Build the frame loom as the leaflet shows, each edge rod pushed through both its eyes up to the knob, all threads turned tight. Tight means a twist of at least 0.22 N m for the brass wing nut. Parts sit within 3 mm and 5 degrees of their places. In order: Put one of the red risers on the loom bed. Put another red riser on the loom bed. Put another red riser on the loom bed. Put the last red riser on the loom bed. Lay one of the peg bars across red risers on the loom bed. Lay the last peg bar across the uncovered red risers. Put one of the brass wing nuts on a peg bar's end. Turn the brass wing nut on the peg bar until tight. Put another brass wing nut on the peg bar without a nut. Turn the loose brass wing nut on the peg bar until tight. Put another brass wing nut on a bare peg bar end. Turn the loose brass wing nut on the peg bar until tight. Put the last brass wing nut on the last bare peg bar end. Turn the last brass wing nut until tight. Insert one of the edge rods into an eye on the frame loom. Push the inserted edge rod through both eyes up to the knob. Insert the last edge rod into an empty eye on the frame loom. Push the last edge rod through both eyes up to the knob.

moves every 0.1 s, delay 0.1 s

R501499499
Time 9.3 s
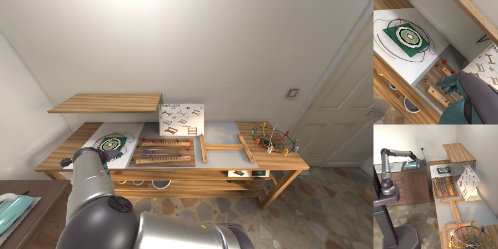C538 R401645346500600500482500598096t515488623i521606624m504606625r487607622l472604602e468564260

hold
Ri501500500r500489501l500498501
Ri502500500m501500500r500458494l502476507
Ri502500500m502500500r502437467l506446496
Rm502500500r503449447l507439468
Rr502476456l505461455
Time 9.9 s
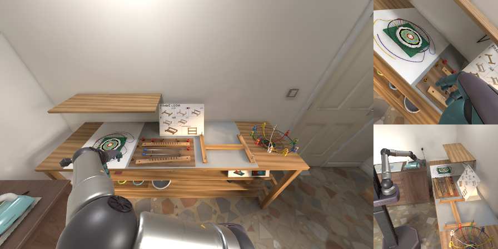C538 R401645346500600500482500598096t515488623i523605624m505606625r488551603l476563606e468564260

Rr501496479l501489465
Rl500501483
Rr500500498
R502496499r500501496l501500497
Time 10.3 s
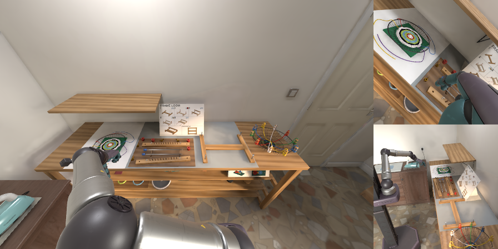C538 R401645346500600500482500598096t515488623i523606624m506606625r490539570l478539562e468564260

R502490499e499492500
R502481499r500500498e499483500
R501471500r500500499e500475500
R501467500e500472500
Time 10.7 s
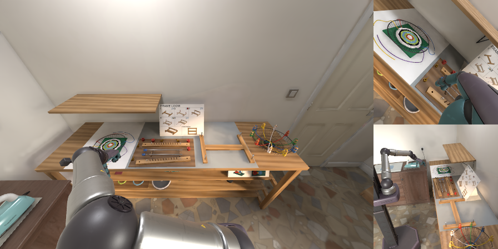C538 R401645346500600500482500598096t515488623i523606624m506606625r490540567l479539560e469562260

R501467500e500472500
R502469499e500472500
R502471499e500473500
R501474499e499474500
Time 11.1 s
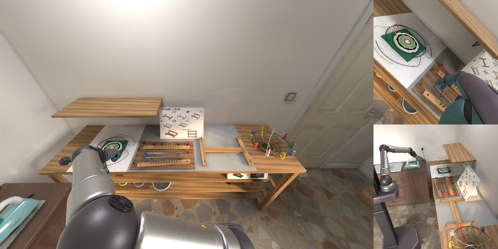C538 R401643346500600500482500598096t515488623i523606624m506606625r490540566l479539560e469562260

R501480499e497477500
hold
hold
hold
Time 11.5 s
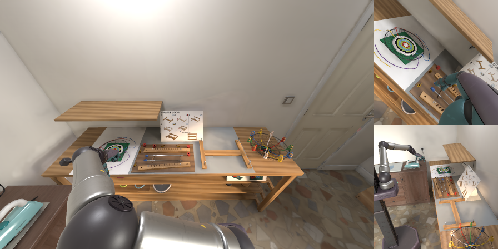C538 R401645346500600500482500598096t515488623i523606624m506606625r490540566l479539560e468564260

hold
hold
B502500500
B510501500
B523502499
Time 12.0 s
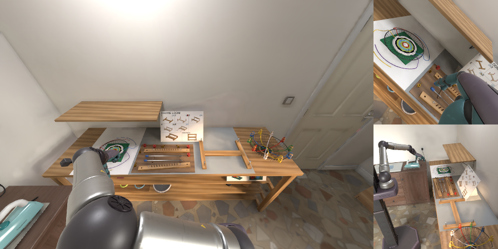C538 R401645346500600500482500598096t515488623i523606624m506606625r490540566l479539560e468564261

R501500502 B538504498
B550505498
B559506498
B563506497
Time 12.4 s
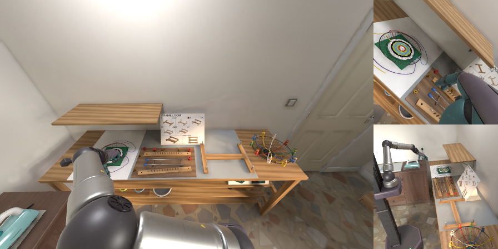C538 R401645347500600500482500598096t515488623i523606624m506606625r490540566l479539560e467564264

B564506497
B561506497
B555505498
B545504498
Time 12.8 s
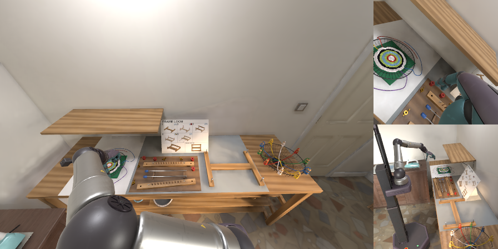C538 R401645346500600500482500598096t515488623i523606624m506606625r490540566l479539560e468563262

B533503499
B518502499
hold
hold
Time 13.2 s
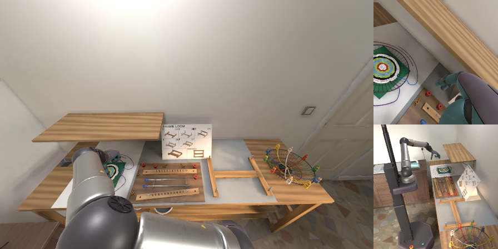C538 R401645345500600500482500598096t515488623i523606624m506606625r490540566l479539560e469563258

hold
hold
hold
hold
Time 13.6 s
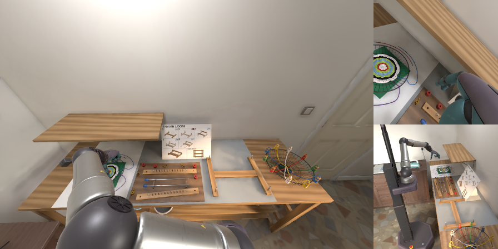C538 R401645346500600500482500598096t515488623i523606624m506606625r490540566l479539560e468564261

hold
hold
R504509510500497500500t500504501i500494501m500495500
R507521522500494500500t500512501i500485501m500488500
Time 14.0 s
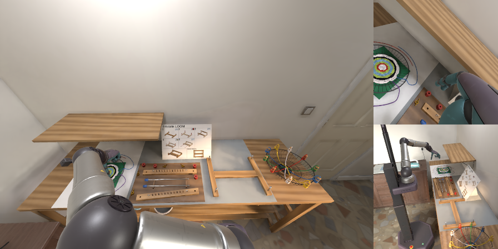C538 R401645346500600500482500598096t515488623i523605624m506606625r490540566l479539560e468564261

R511536538500490500500t500511501i501486501m500488500
R513544547500487500500t500513500i501489500m500488500
R515549553500485500500t500512500i500489500m500488500
R515551555500484501500t500513500i500489500m500488500
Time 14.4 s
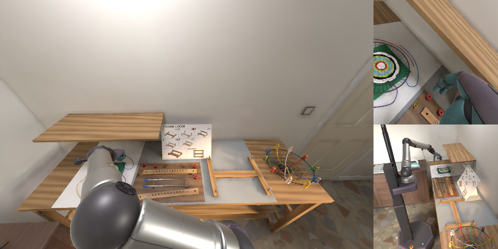C538 R404657358501600500471500596073t515502624i524589626m506591625r490540566l479539560e467567274

R515552555500484501500t500513500i500490500m500488500
R515551555500484501500t500505500i500499500m500498500l500500499
R515551555501484501500t501515498i499494499m500494498r500501498l500500498
R515551555501484501500t500500499i500498500m500498500r500501500l500500499
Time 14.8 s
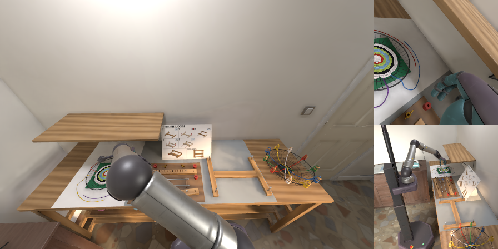C538 R408674376501600499454501589050t515515624i524579626m506581625r490540566l479539559e469574297

R515550554501485501500t500512498i500491499m500491499r500500499l500500499
R514546551500486501500t499496501i501500500m500499501r500500501l500500501
R512538542500489501500i500501500
R510528531500491501500r500500501
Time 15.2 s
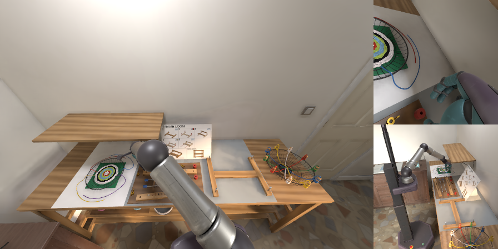C538 R412690393501600500440501580038t515521624i524574625m506575625r490540566l479539559e477587319

R506516518
Ri500501500
hold
hold
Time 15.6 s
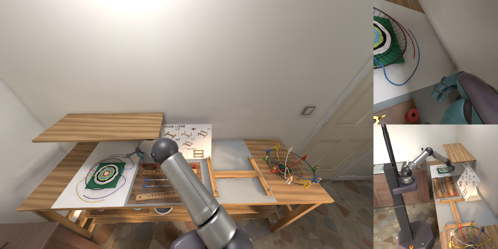C538 R414696399500600500435500576044t515517624i524576625m506576625r490540566l479539559e480592325

hold
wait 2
R502498498
hold
hold
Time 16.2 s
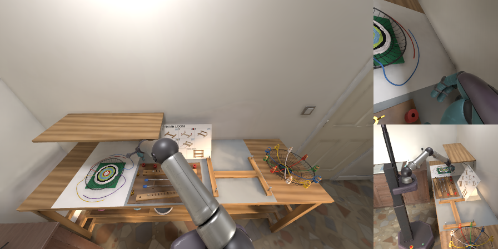C538 R414696400500600500435500576044t515517624i524576625m506576625r490540566l479539559e480592325

hold
hold
R499515498
R497531498500499501500
R497541497
